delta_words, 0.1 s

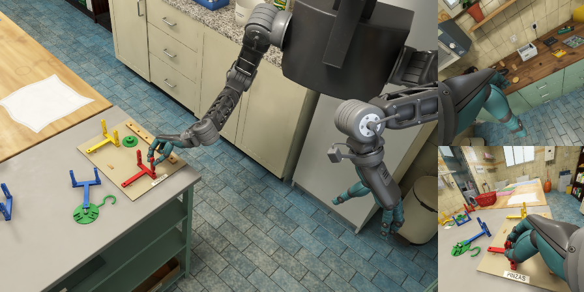R -150 1054 932, -51 71 -49, -71 -2 70, 4, tips 16 35 124, 24 56 125, 7 54 126, -10 42 57. L 356 681 475, -10 99 -1, -78 -7 63, 96, tips 15 12 123, 21 -106 124, 4 -106 125, -13 -107 122. Base. Camera 1149, 6 72 70, 100 -8 0

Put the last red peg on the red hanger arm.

R right 1 down 1 tipaway 1 close 4t502522491i498491496m499487493
